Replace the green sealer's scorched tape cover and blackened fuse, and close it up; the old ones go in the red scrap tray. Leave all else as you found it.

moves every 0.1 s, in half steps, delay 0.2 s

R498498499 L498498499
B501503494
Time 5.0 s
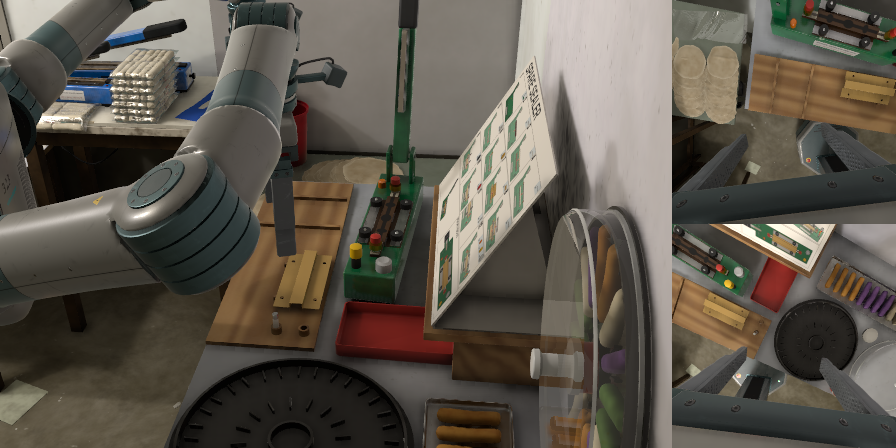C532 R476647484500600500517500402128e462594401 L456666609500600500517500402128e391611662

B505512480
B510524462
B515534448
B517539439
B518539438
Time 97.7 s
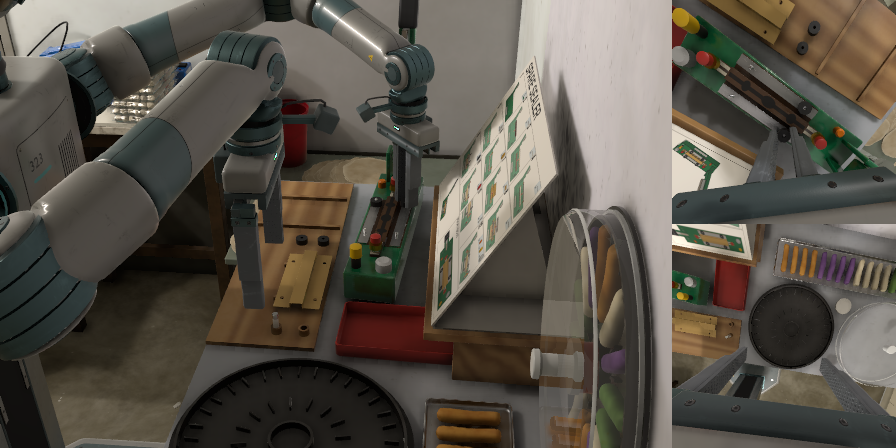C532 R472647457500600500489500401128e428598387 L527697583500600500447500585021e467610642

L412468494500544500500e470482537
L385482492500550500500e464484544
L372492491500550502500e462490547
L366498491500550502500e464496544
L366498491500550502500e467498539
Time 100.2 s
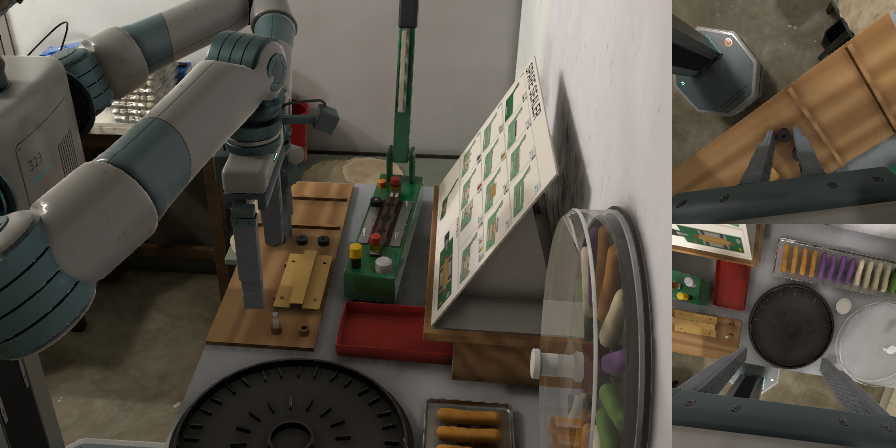C532 R472647457500600500489500401128e428598387 L465714578500600500558500582031e457618657

L498478500500508500500
L498444500500524500500
L506408500500538500500
L519386503500548500500e473438509
L550394508500550500500e477446506
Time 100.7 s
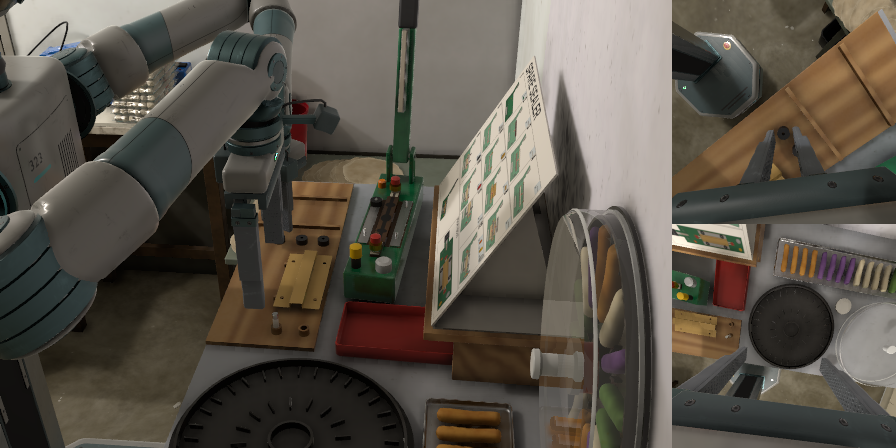C532 R472647457500600500489500401128e428598387 L466707578500600500566500575031e455614658

L586424515500550500500e488468501
L617458520500550500500e504492493
L634484524500552500500e518506483
L640494524500552500500e529514474
L642498524500552500500e533514469
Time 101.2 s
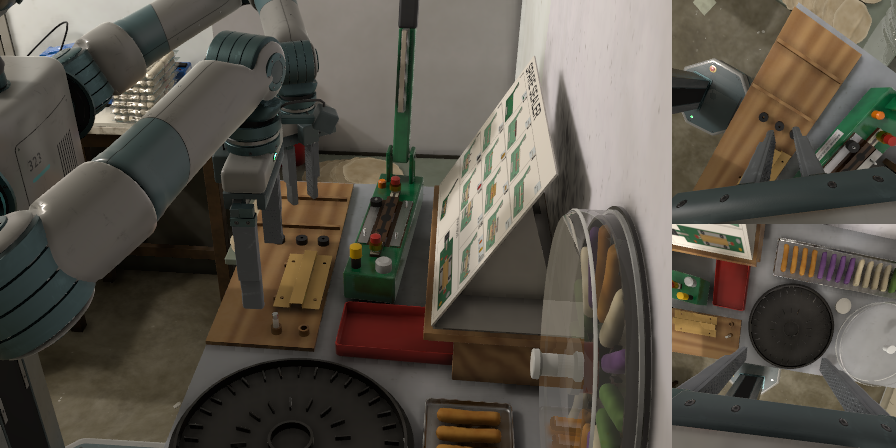C532 R472647457500600500489500401128e428598387 L484692581500600500588500547031e453608659

L633502522501552498500e536514464
L617510520501552498500
L584512516501542498500
L548510510501526498500
L519504503
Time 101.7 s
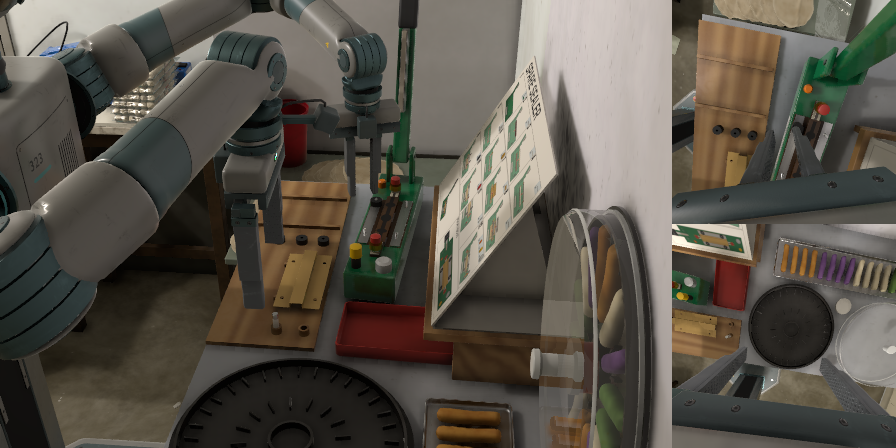C532 R472647457500600500489500401128e428598387 L510693585499600500599501513031e460611653

hold
hold
hold
hold
hold
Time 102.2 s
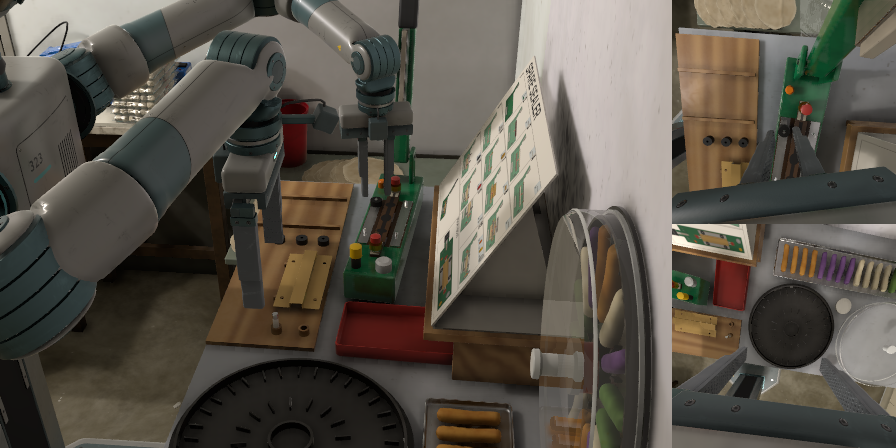C532 R472647457500600500489500401128e428598387 L512694586500600500600500508031e460612652

L498510500500516500500
L498522500500530500500
L498526500500530500500
L498520500
L498512500
hold
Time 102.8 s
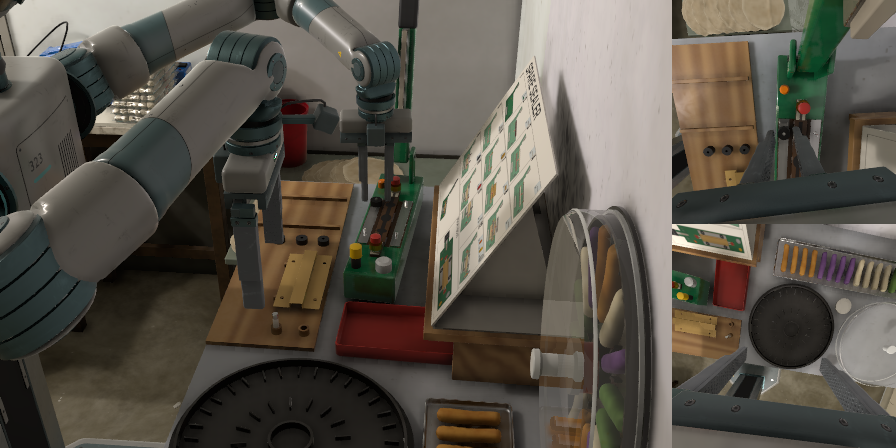C532 R472647457500600500489500401128e428598387 L512698586500600500600500494031e461614652

hold
hold
L498498500500500500478
hold
hold
hold
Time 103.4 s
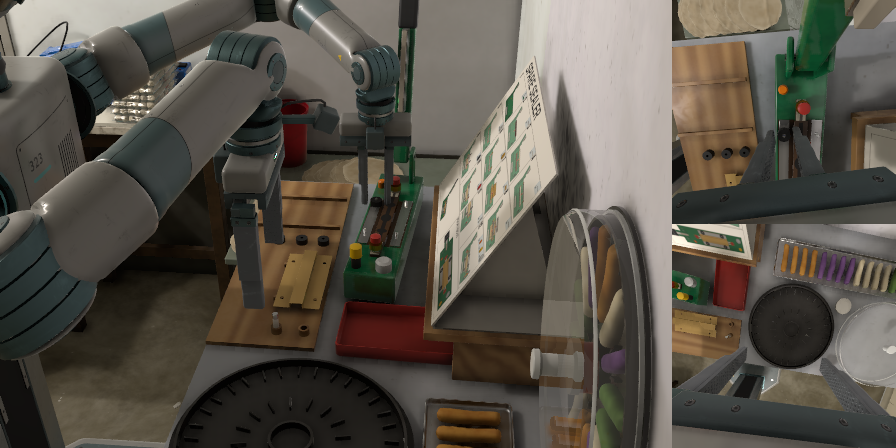C532 R472647457500600500489500401128e428598387 L512699586500600500600500493021e461614652

L498498500500494500500
L498498500500458498500
L498498500500414498500e502488493
L498498499500380498500
L498498499500368500500
L498498499500364500500
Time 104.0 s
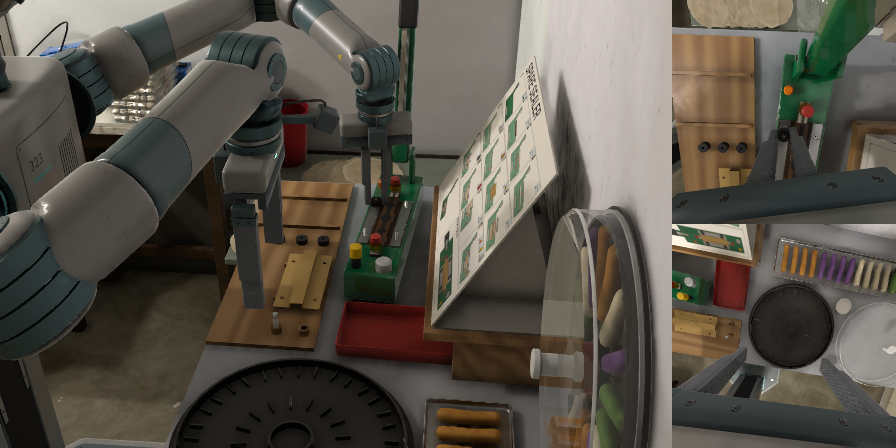C532 R472647457500600500489500401128e428598387 L512699586500600500598500521020e461613652

L498498499498364499500e502488493
L498498499500364498500
L498498500500364498500
L498498500500364500500
L500498500500362500500e502486491
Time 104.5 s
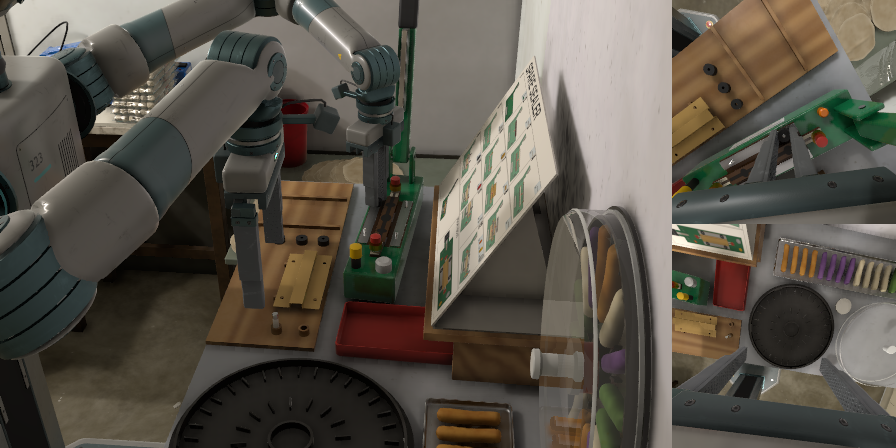C532 R472647457500600500489500401128e428598387 L512699586500600500538500592020e461611651

L500498500500362500500
L500498500500364498500
L500498500500364498500e502484491
L498498500500364498500
L498498500500364498500
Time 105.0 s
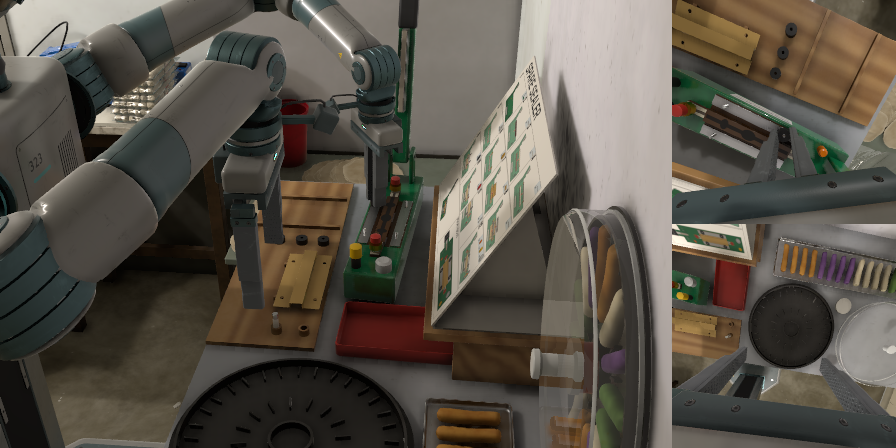C532 R472647457500600500489500401128e428598387 L512699586500600500445500583020e461608650

L498498500500364498500
L498498500500364498500e503482487
L498498500500370500500
L498498500500406500500
L498498500500448500500
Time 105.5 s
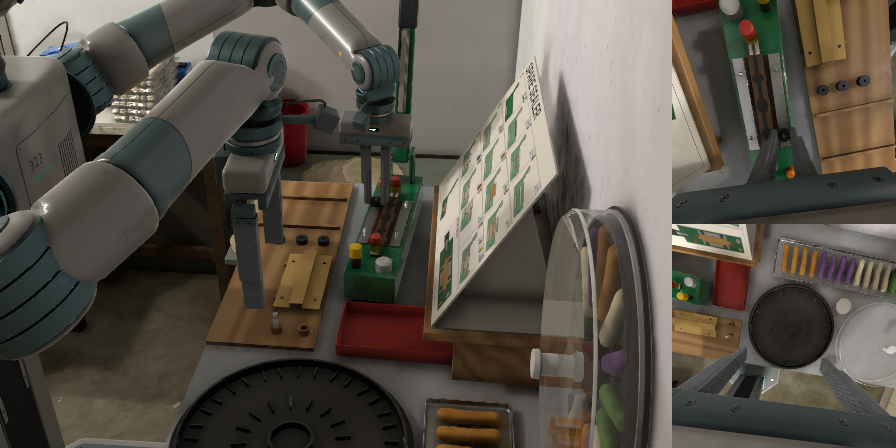C532 R472647457500600500489500401128e428598387 L512699586500600500400500501020e461604648

hold
hold
hold
hold
L498498500500500500510
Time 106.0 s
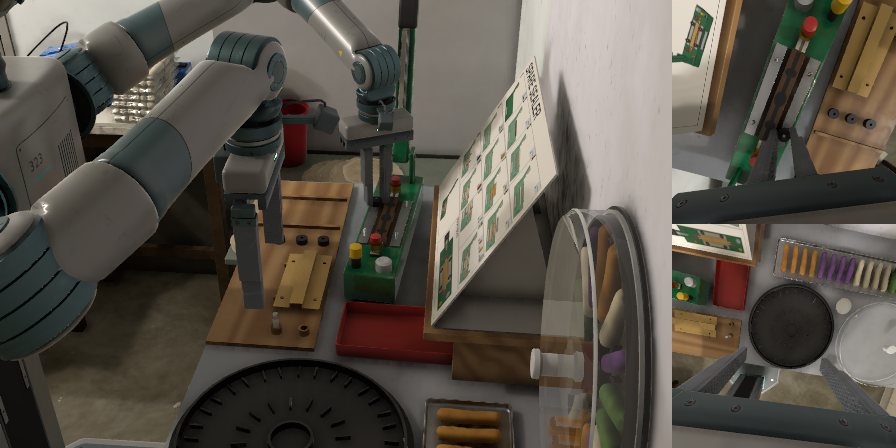C532 R472647457500600500489500401128e428598387 L512699586500600500405500470020e461603648

hold
hold
hold
L498498499500524498500
L498498499500568498500
L498498500500610500500e504514501
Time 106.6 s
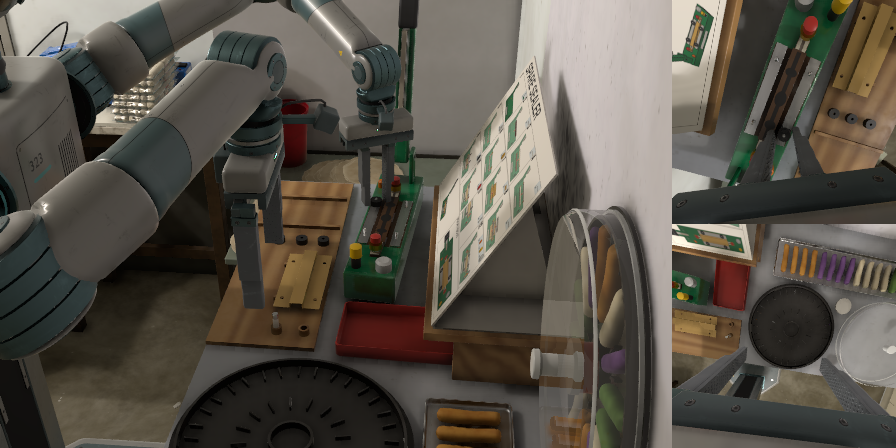C532 R472647457500600500489500401128e428598387 L512699586500600500405500470030e461603648

L498498500502632500500
L498498500502640500500
L498500500500642500500
L498498500500644500500e505520503
L498498500500644500500
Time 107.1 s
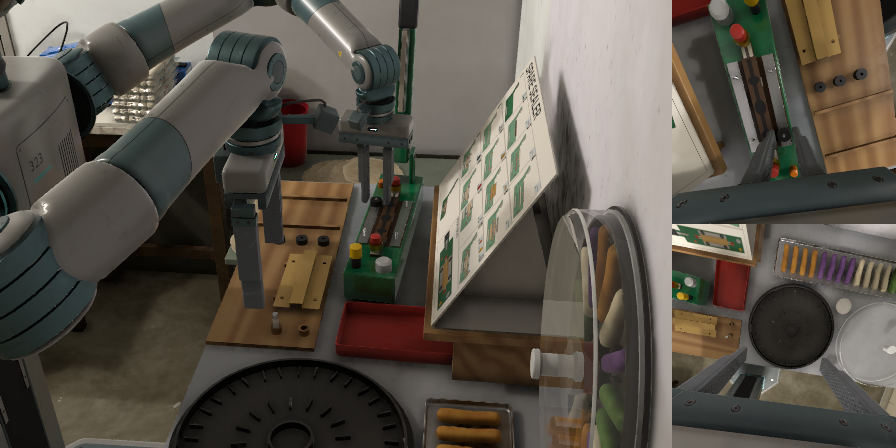C532 R472647457500600500489500401128e428598387 L512699586500600500412500547030e461607649

L498498500500644500500
L498498500500644500500e504516501
L498498500500644500500
L498498499500644500500
L498498499500644500500e502512501
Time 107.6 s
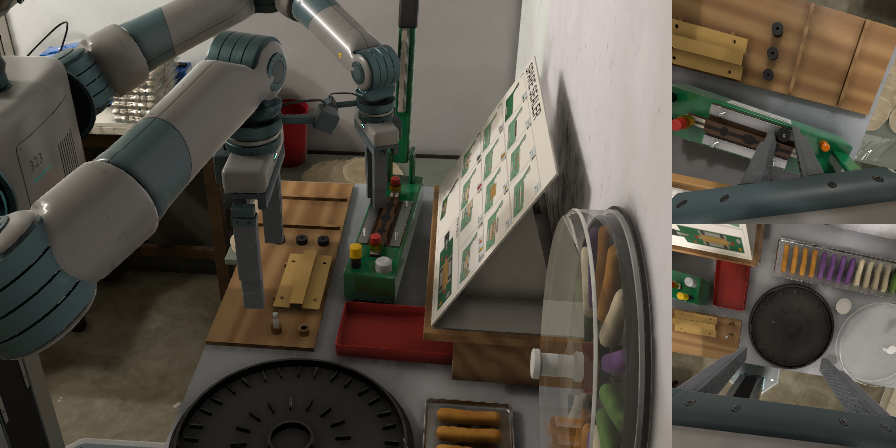C532 R472647457500600500489500401128e428598387 L512699586500600500495500600030e461610651

L498498500500644500500
L498498500500642500500
L498498500500642500500
L498498500500642500500e504514499
L498500500500644500500
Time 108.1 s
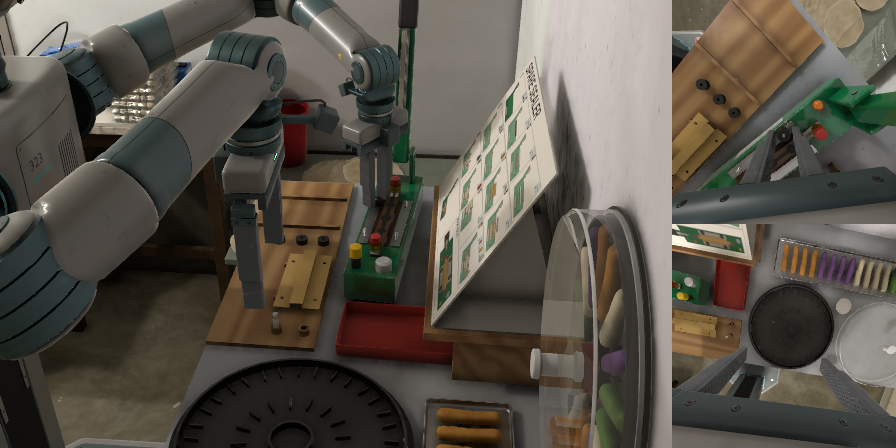C532 R472647457500600500489500401128e428598387 L512698586500600500583500556030e461613652

L498500500500644500500
L498498499500644500500e505510497
L498498499500644500500
L498498499502644500500
L498498500502644500500
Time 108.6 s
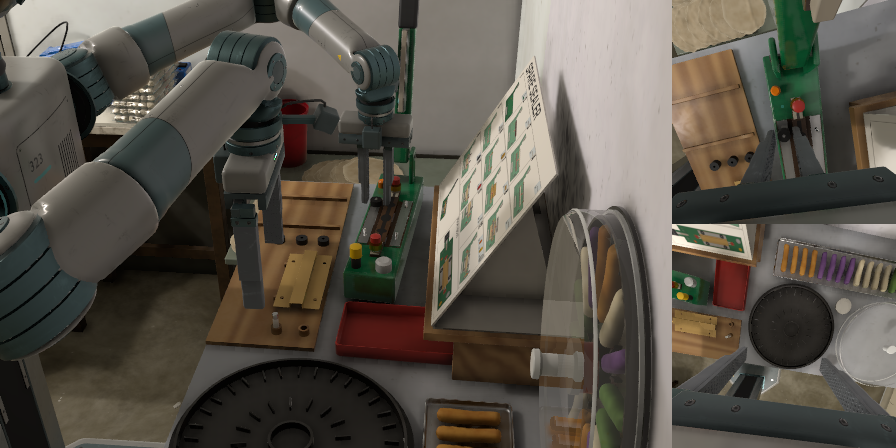C532 R472647457500600500489500401128e428598387 L512699586500600500591500458030e461615652

L498498500502644500500e505510497
L498498500500644500500
L498498500500644502500
L498498500500642502500e503506497
L498498500500642500500
